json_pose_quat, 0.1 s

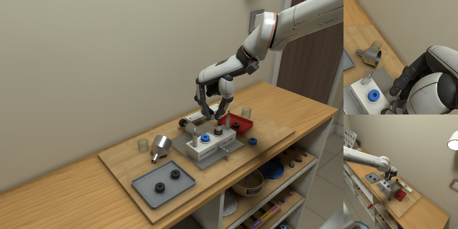R 564 0 148, 1 -1 -100, 90 43 1, 6, tips 21 51 177, 35 77 179, 9 79 177, -14 59 82, -30 59 75. Base. Camera 63 507 577, 70 -49 -52, -59 -81 -4
{"arm": {"position": [0.564, 0.000, 0.148], "rotation": [0.007, 0.536, 0.844, 0.000], "gripper": 0.006, "thumb": [0.021, 0.051, 0.177], "index": [0.035, 0.077, 0.179], "middle": [0.009, 0.079, 0.177], "ring": [-0.014, 0.059, 0.082], "little": [-0.030, 0.059, 0.075]}, "base": [0.000, 0.000, 0.000]}

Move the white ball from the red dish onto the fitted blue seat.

{"arm": {"position": [0.559, 0.026, 0.131], "rotation": [0.006, 0.535, 0.845, 0.003], "gripper": 0.000, "thumb": [0.024, 0.059, 0.175], "index": [0.033, 0.071, 0.177], "middle": [0.009, 0.076, 0.176], "ring": [-0.014, 0.060, 0.082]}}
